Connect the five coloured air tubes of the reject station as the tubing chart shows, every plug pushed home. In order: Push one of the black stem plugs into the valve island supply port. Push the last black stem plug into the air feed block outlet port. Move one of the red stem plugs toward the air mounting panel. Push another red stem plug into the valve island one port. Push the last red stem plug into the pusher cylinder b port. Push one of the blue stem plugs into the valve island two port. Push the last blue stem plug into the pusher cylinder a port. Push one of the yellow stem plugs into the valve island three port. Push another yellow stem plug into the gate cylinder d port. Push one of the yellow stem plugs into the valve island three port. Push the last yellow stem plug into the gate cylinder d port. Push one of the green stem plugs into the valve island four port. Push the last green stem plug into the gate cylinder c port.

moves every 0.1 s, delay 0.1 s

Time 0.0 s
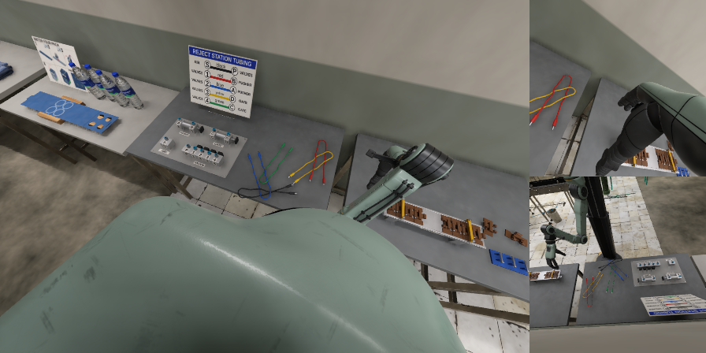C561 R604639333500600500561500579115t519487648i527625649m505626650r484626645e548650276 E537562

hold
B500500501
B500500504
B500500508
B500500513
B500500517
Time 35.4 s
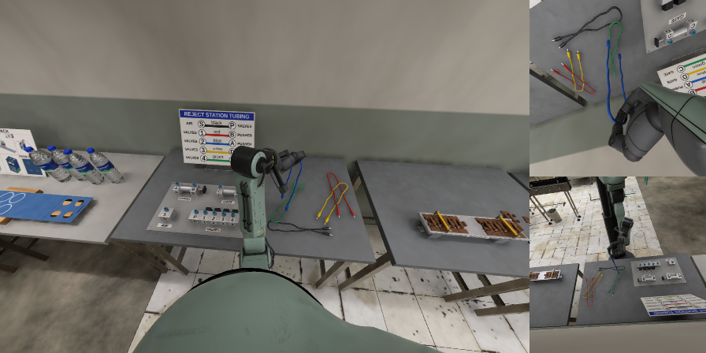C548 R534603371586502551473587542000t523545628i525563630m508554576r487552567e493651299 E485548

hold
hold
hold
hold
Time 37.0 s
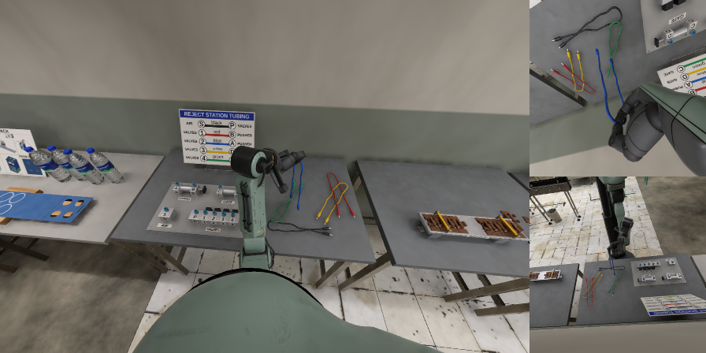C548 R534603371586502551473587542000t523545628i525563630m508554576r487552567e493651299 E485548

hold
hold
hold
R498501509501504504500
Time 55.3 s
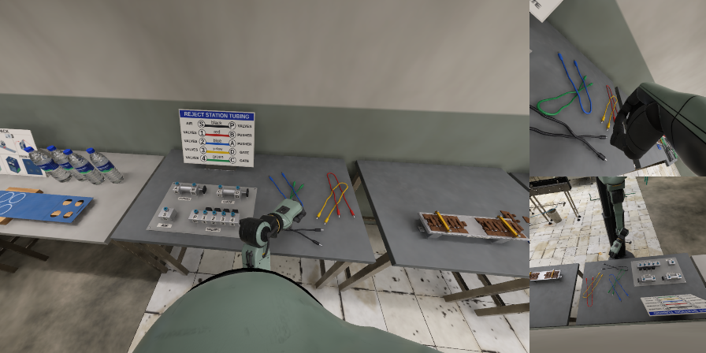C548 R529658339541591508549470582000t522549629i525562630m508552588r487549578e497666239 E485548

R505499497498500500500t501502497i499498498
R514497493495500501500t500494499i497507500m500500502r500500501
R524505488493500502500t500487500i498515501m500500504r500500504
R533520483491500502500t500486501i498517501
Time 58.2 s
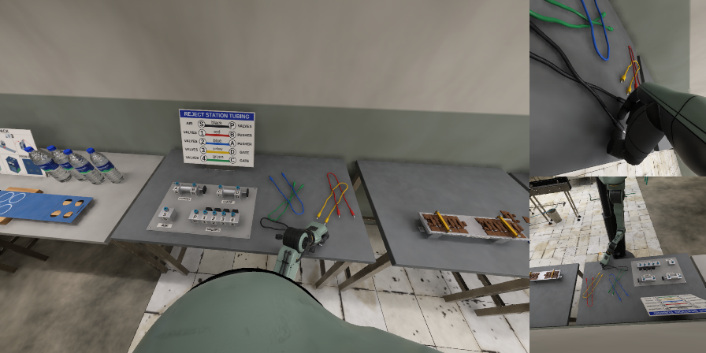C548 R560698331536591481554496584008t522536628i524575630m508552589r487548580e494666238 E485548

Ri500495500
hold
Rt500502500i500496500
Rt500503500i500496500
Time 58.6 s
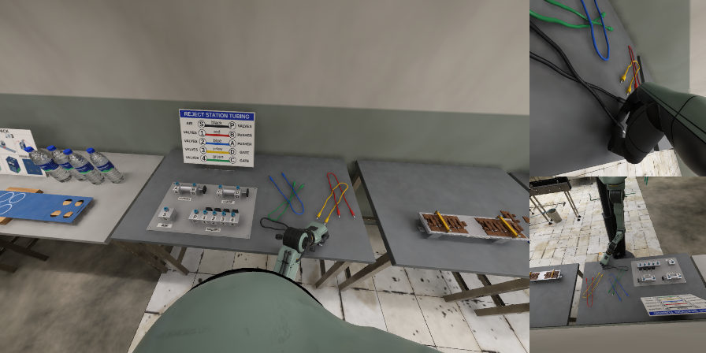C548 R560698331536591481554496584003t522540628i524570630m508552589r487548580e494666238 E485548

Rt500503500i500496500
Rt501503498i501497498
Rt502512493i502489493m500500497r500501497
Rt503520488i504482488m500500496r500500496
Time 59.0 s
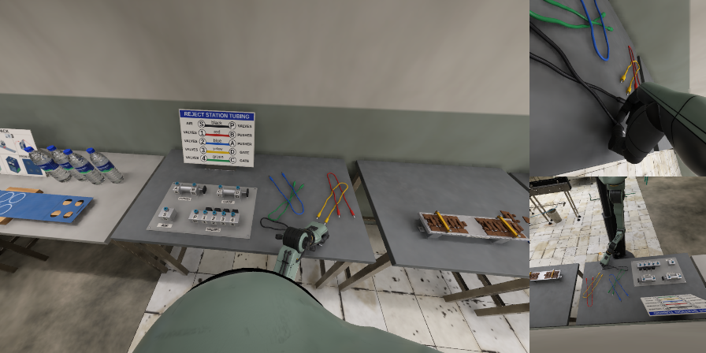C548 R560698331536591481554496584000t522541628i525568630m508552589r487548579e494666238 E485548

Rt503521488i504481488
Rm500500496r500500497
Rt503522487i504480487m500500496r500500497
Rt503524486i504478486m500500496r500500497
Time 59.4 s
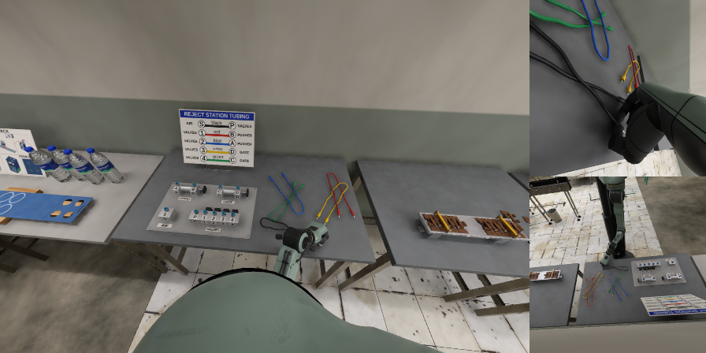C548 R560698331536591481554496584000t522541628i525568630m508553584r487549575e494666238 E485548

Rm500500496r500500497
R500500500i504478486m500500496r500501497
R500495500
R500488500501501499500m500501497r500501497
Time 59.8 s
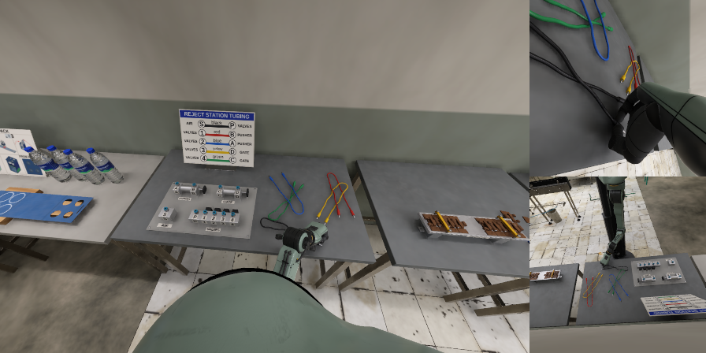C548 R560697331536591481554496584000t522542629i525568631m508553579r487549571e494666238 E485548

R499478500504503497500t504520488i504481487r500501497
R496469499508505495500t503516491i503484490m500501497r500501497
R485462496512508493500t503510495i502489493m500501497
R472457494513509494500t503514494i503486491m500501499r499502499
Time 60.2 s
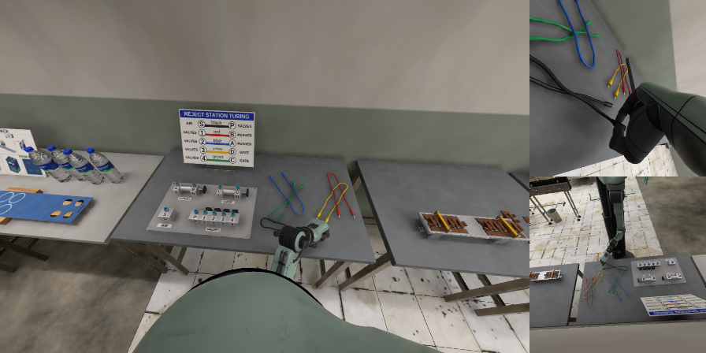C548 R558686331540591487559486580000t521543628i525567631m508554575r487551567e493666236 E485548

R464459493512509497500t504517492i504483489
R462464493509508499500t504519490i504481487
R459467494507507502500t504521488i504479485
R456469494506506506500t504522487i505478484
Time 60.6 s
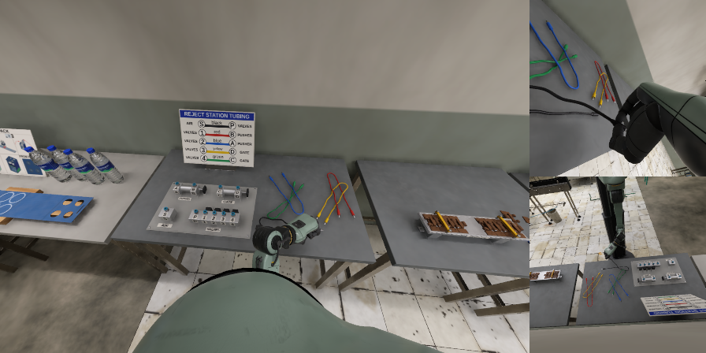C548 R543668328543590497567470568000t522543628i525567631m508555575r486552567e496665230 E485548

R451474497505506509500t504522488
R446481501504505511500
R445487509505503512500
R446489518507500513500
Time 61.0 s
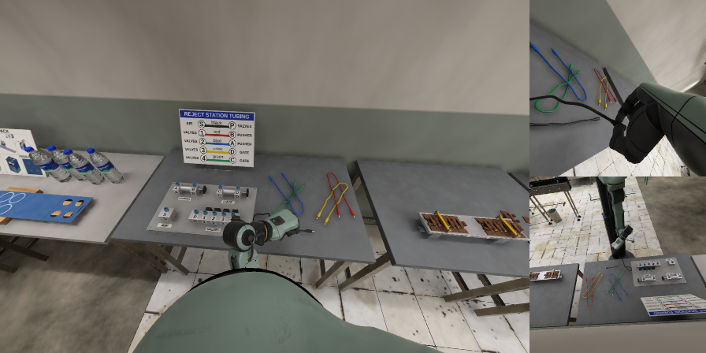C548 R520658328532595504576472559000t521543628i525567631m508555575r486552567e499666239 E485548

R447493523509498513500
R448498525509497514500
R448504524508498517500
R448511520507499519500
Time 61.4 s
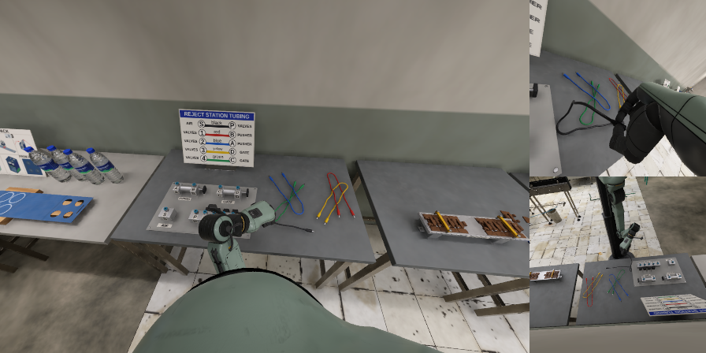C548 R496656339513598518579479558000t521543628i525567631m508555575r486552567e495666250 E485548

R447518514505501520500
R447522508503503520500
R447525503502504520500
R448527500502506519500
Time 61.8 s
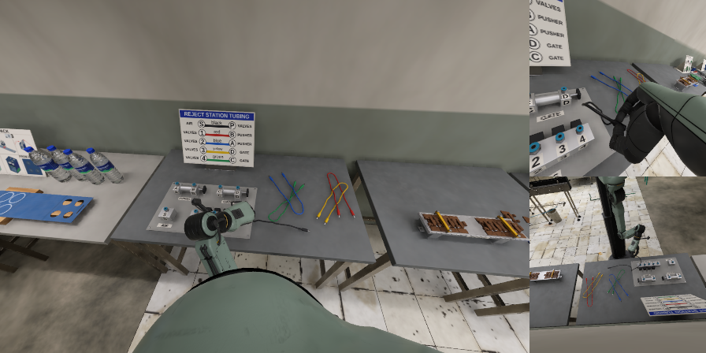C548 R472664344486596525584498554000t521543628i525567631m508555575r486552567e492666254 E485548

R447524501504508517500
R445518506509508515500
R442509508513509513500
R441500506516511511500
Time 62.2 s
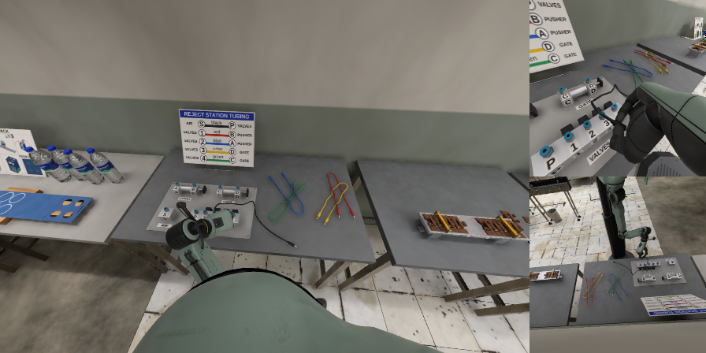C548 R447673346469587538589513544000t521543628i525567631m508555575r486552567e490666254 E485548

R444491503519513508500
R449483498520514505500
R458486497520515502500t505520490i505479485
R471500501518516500500t505516493i504483488
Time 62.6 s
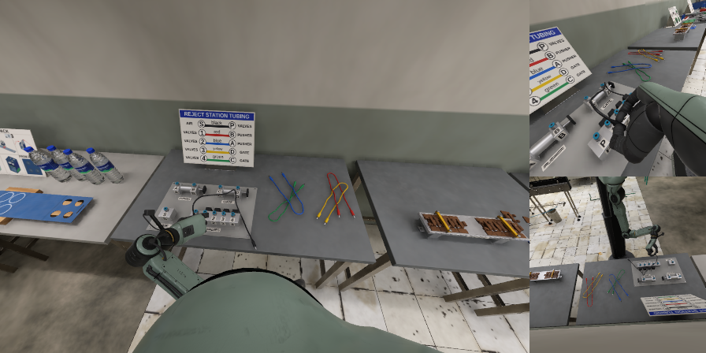C548 R424667348473568568596511528000t521543628i525567631m508555575r486552567e479664257 E485548

R481510506515515499500t504511495i503486490m500500499r500500499
R490514507512511499500t503508497i502489493
R496515506509508499500t502509496m500499500r501500500
R500510503505504500500m500500501r500500501
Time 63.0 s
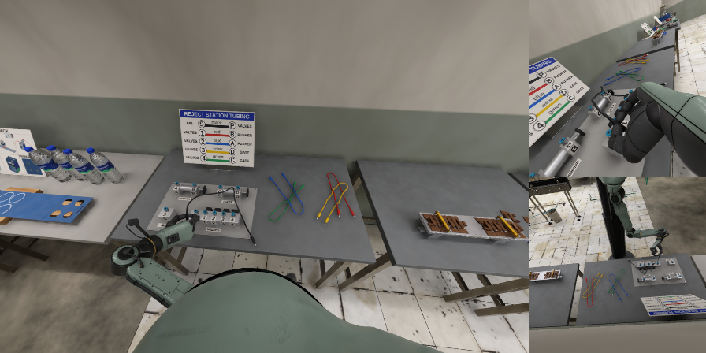C548 R417671351490552585600504509000t523542629i525567631m508555574r486552566e468661260 E485548

R500503501501501500500
Rm500500501
hold
R501500502
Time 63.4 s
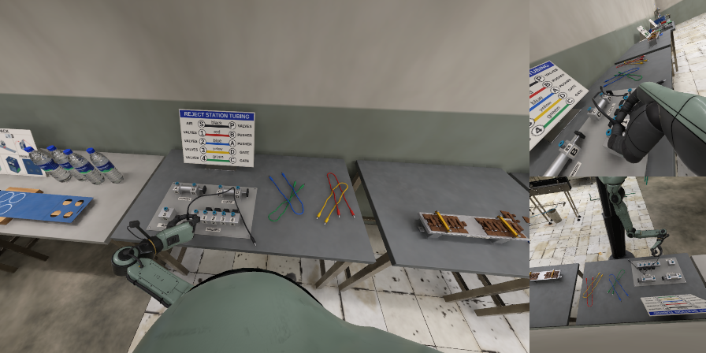C548 R417672352493550586600504506000t524542629i525567631m508554575r486552567e466660261 E485548

R501501510501500499500
R502501519503499498500
R502502524504498497500
R502503524504498497500t501511495i503488492
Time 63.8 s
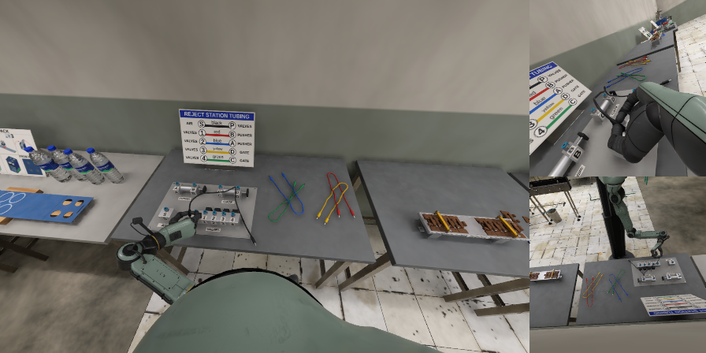C548 R418673358493547588600502507000t524542629i525567631m508554575r486552567e466660262 E485548

R502504522505498496500t501513494i503486491
R502505521506498496500t501516492i503484489
R501506515506497496500t502518491i502482487
R501506508505497496500t503520489i503480485
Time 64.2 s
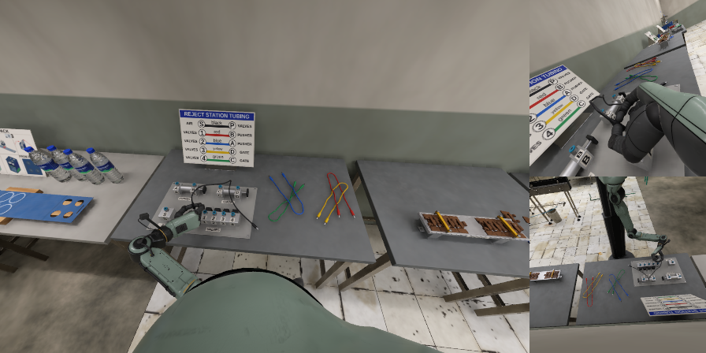C548 R419675368493541591599495510000t523542629i526567630m508554575r486552567e465659265 E485548

R501504502504499498500t503522488i504478484
Rt502518491i504481487
Rt501514493i503485489m500501498r500500499
Rt501510496i502488492
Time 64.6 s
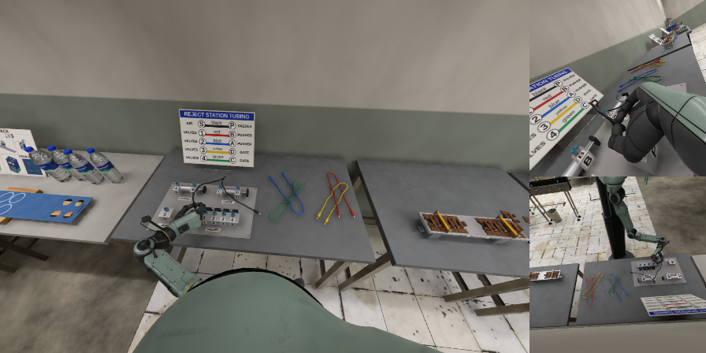C548 R419676369493537593599492511000t523543628i525567630m508554575r486552567e466659265 E485548

Rt501509496i502489493m500500499
R500500500m500499501
R499500500
R497500499
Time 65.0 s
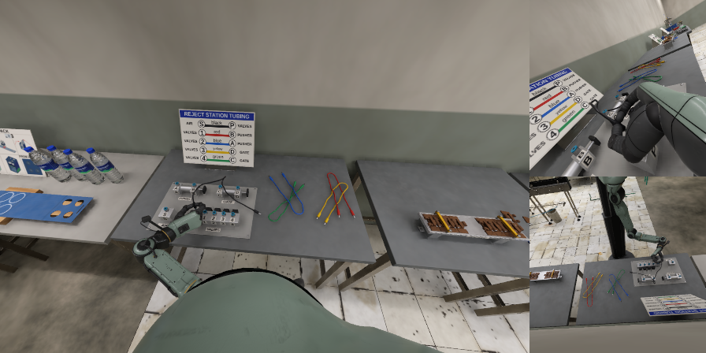C548 R419676369493537593599492511000t523542629i526567631m508554574r486552566e466659265 E485548

R497501499r500500501
R499503500
R500503500
R500503500
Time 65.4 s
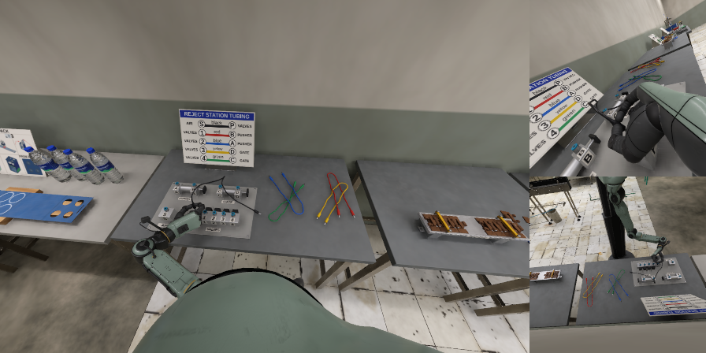C548 R418677369493537593599492511000t523542629i526567631m508554575r486552567e465659266 E485548

R501502499499500502500
R502501496498502506500
R503500494497503506500
R502501494496501502500
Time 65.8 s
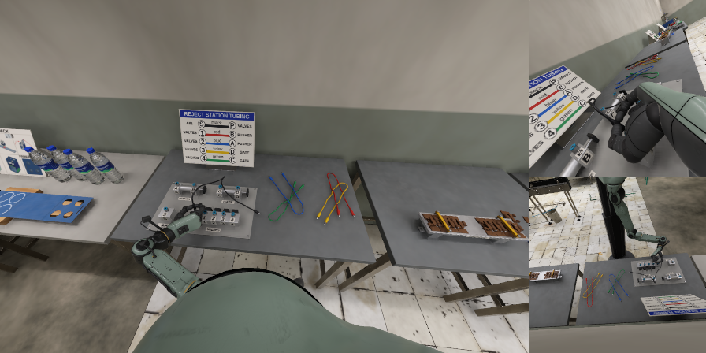C548 R418677368492538592600498509000t523542629i526567631m508554575r486552567e465659265 E485548

R501501494496500500500t501512495i501487491m500500501
R500502493496500500500t501515492i502485489
R500502493497500499500t501517491i502483488
R500502496498500499500t501520489i502481486
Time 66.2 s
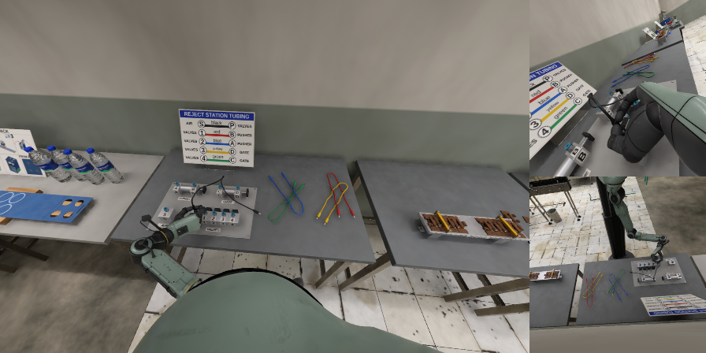C548 R419678366492543590600499509000t524541630i526567631m508554576r486552567e466659265 E485548

Rt502523487i505479485
Rt501524486i505478484
hold
Rt501524485
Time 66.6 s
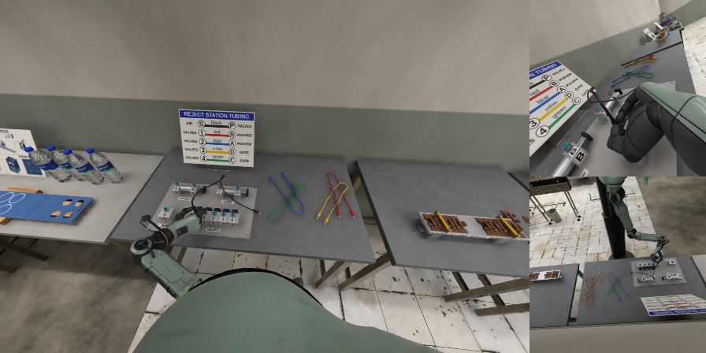C548 R419678365493544589600499509000t525541630i525567630m508554576r486552567e466660265 E485548

hold
hold
hold
R498503498
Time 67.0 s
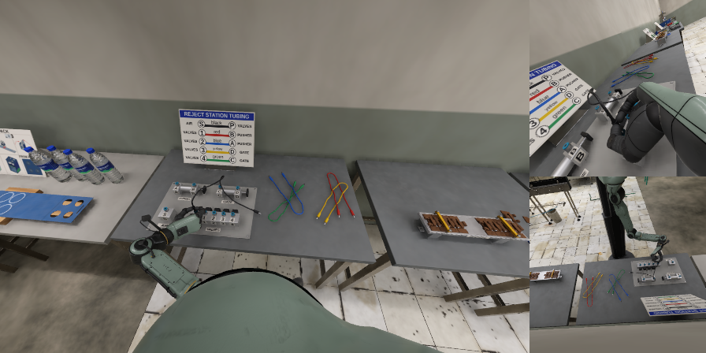C548 R419678365493544589600499509000t525541630i525567630m508554576r486552567e466660265 E485548

R498505498
R498505499
R498505498
R498503498
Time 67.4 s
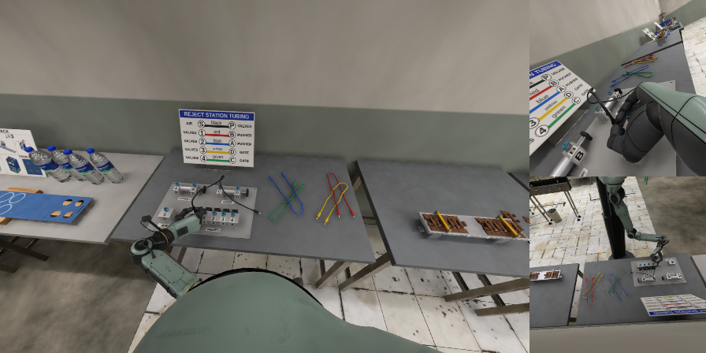C548 R419679365493544589600499509000t525541630i525567630m508554576r486552567e465659265 E485548

R498500499
hold
hold
hold
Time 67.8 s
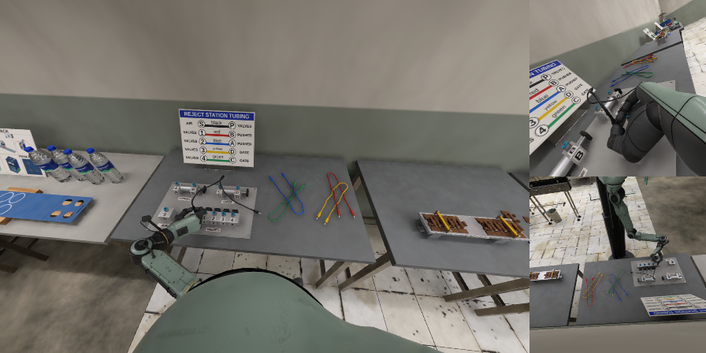C548 R419679365493544589600499509000t524541630i525567630m508554576r486552567e466659264 E485548

hold
hold
R499500499t500514492i502487492
R500500500t500501499i500498499
Rt500499500i501500500
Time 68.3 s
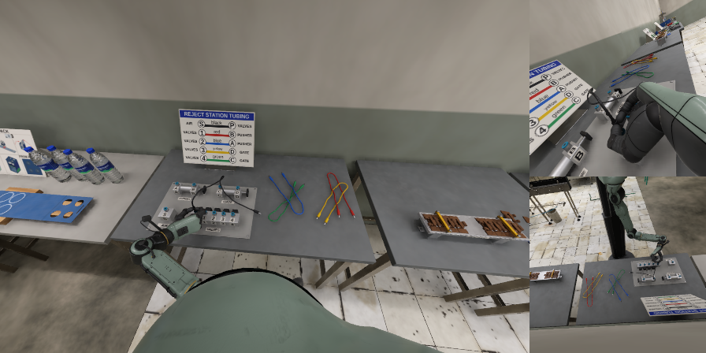C548 R419679365493544589600499509000t524541630i525567631m508554576r486552567e466659265 E485548

R499499500i500501500
R500498500t500499500i500501500
R500496501t501498500i500501500
R499492503t501495500i500505500
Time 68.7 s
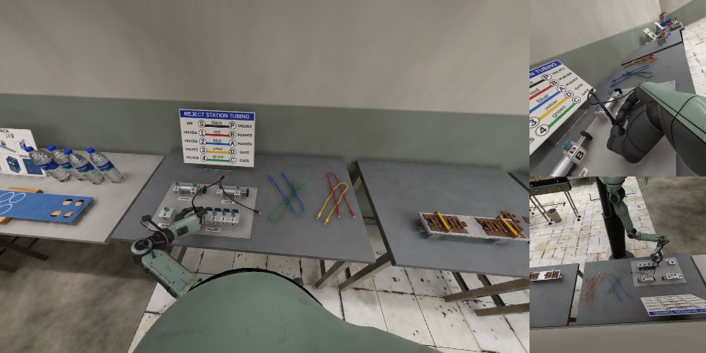C548 R419678365493545589600499509002t524540630i525569631m508554576r486552567e466660265 E485548

R499489504
R499493503t500498500
Rt498501500i499501500m500499506r500498505
Rt498502499m500498509r501496508
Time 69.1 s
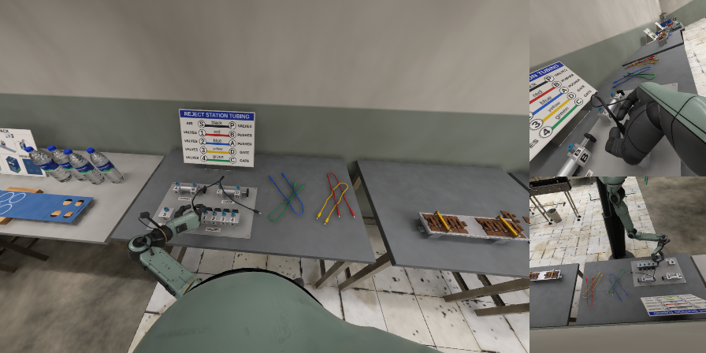C548 R418675367493545589600499509009t525536630i525573631m508554576r486552567e465659265 E485548

Rt498502499m500498509r501497508
Rt499503499i500498500m499500509r500498508
Rt499505499i501495500
Ri501495500m500501503
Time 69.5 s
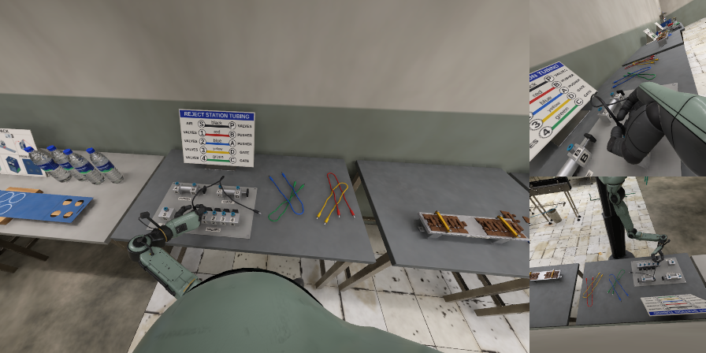C548 R419675367493545589600499509004t523539629i524573631m508552588r487548578e465659266 E485548

Rt500504500i501495500
Rt500503500i500495500
Rt500503500i500495500
Rt500503498i500495497
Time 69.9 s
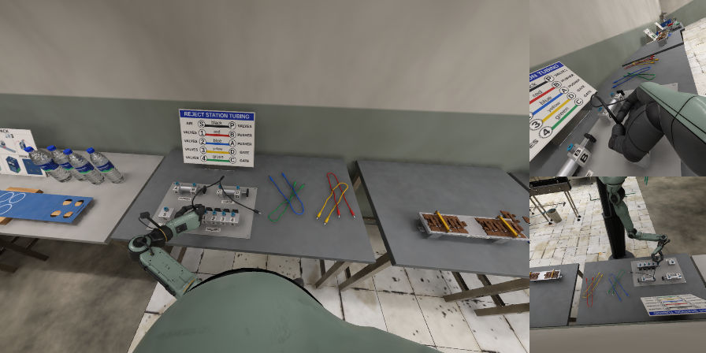C548 R419675367493545589600499509000t522543629i525567632m508553589r486548579e465659266 E485548

R500500500t502512493i503487492m500500497r500501497
Rt503520488i505481487m500499496r500500496
Rt503522487i504479485
Rt502523486i503479485m500500496r500500497
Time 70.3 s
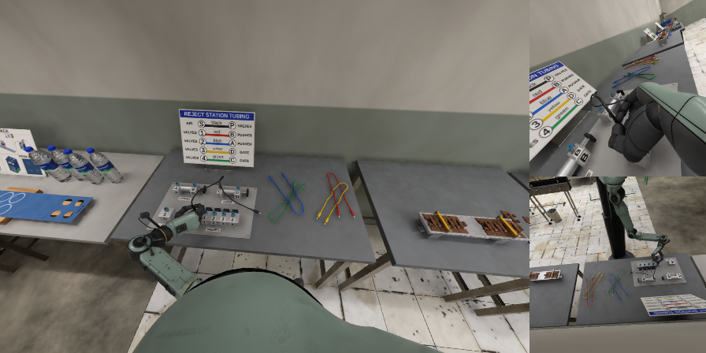C548 R419675367493545589600499509000t523544628i525565630m508552586r486548576e465659265 E485548

Rt503524486i505479485m500500496r500500497
Rm500500496r500501497
Rm500500496r500501497
Ri505479485m500500496r500501497
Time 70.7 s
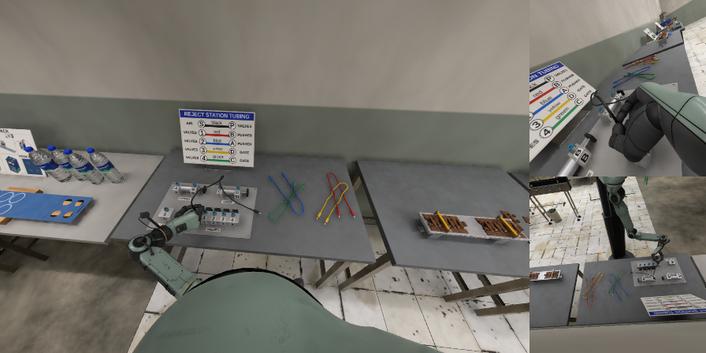C548 R418675367492544589600499509000t523544628i525564630m508552582r486549573e465659265 E485548

hold
R501503499m500501497r500501497
R501508499
R501512499
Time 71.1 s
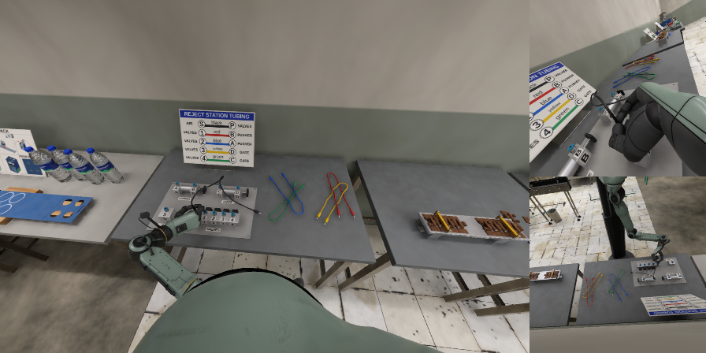C548 R418675367492544590600499509000t523544628i525564630m508553577r486550569e465659266 E485548

R501515499m500501499r500502499
R500513499
hold
R500513499
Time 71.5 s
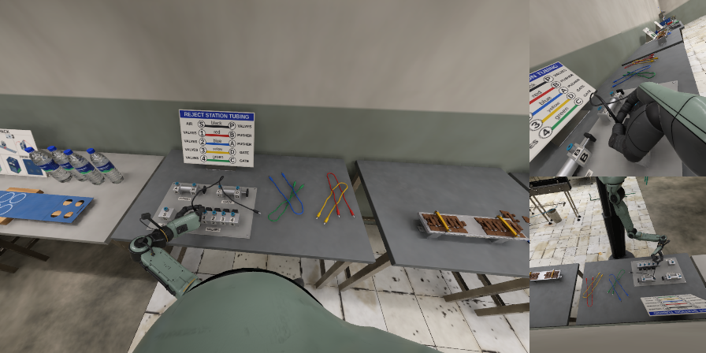C548 R418677368492543590600500509000t523544628i525564630m508554576r486552568e464659266 E485548

hold
R500509499
R500504498
R500500498
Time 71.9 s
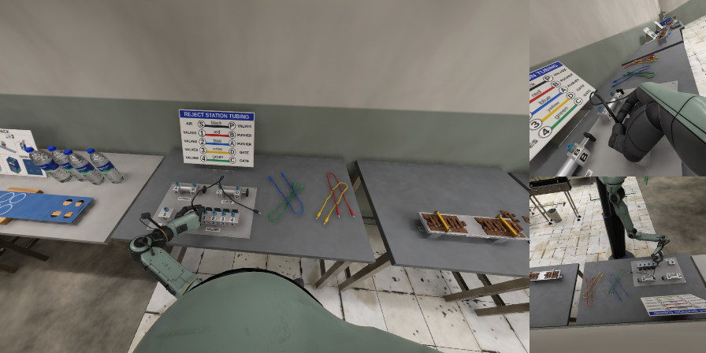C548 R418677367492544589600499509000t523544628i525564630m508554576r486552568e464659266 E485548

R500498499
R500497499
hold
hold
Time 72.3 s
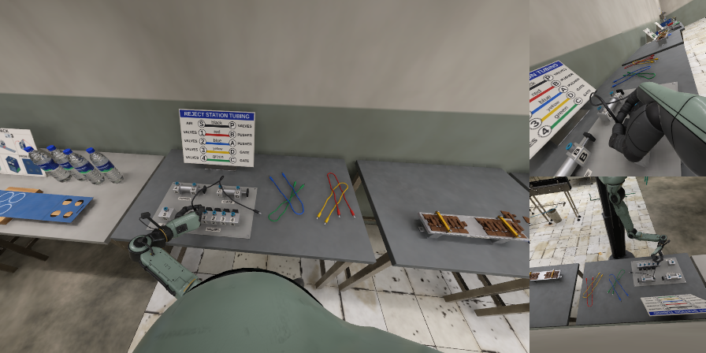C548 R419676367493545589600499509000t523545628i525564630m508554576r486552568e465659265 E485548

hold
hold
hold
R501501499
R501504498t502515491i503487491m500499503r500498503
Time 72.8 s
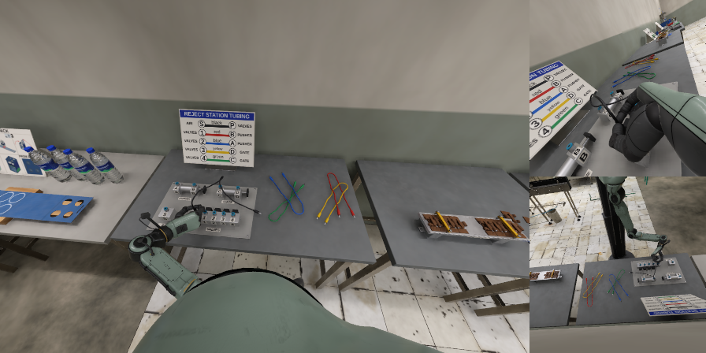C548 R419676367493544589600499509000t523545628i525564630m508554576r486552568e465659265 E485548

R501503498t500501498i500503498m500498509r500499506
R501501498t500491500i499512500m500499507r500497510
R501500496t499490501i498514501m500500505r500499507
R501497493t499490501i498511501m500500503r500499506
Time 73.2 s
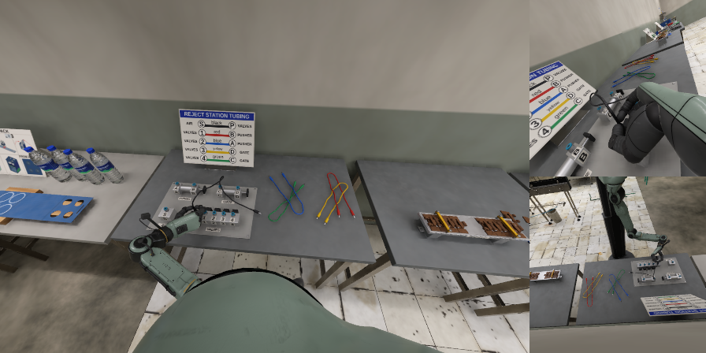C548 R419676366493544589600499509003t523540628i524572629m508552584r486549576e465659265 E485548

R501494490t500496501i499504501m500500506r500499503
R502491486t501500500
R507486484496498497500t500501500i500499500
R513482484492495494500
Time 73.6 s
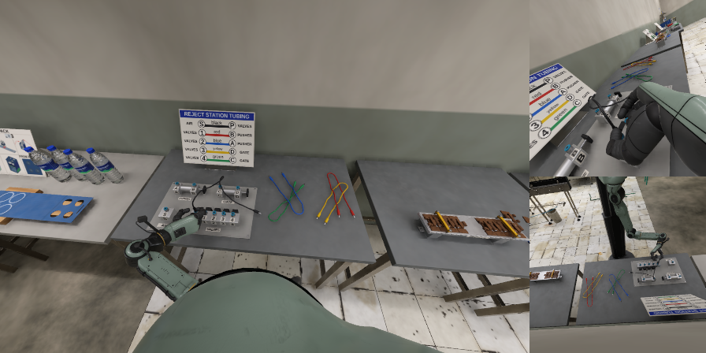C548 R419673361492546589600498510012t522534629i523579631m508552589r486548580e467660263 E485548

R521484489488492491500
R528489494484490488500
R533493499482490487500
R535496502482489487500
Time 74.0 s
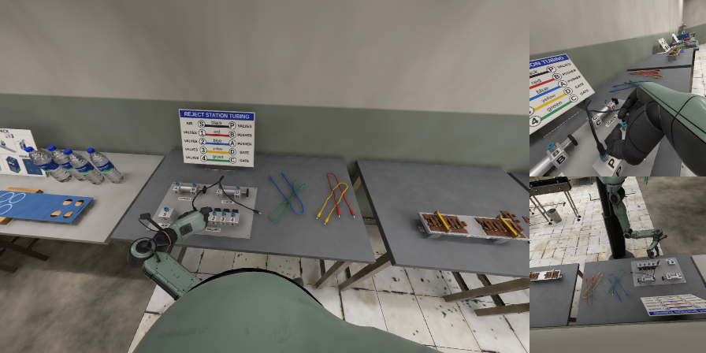C548 R430668356490565575596487524012t522535629i523578631m508552590r486548580e475663259 E485548

R536499504482489486500
R537502505482489486500
R538503507481489486500
R539505508481489486500
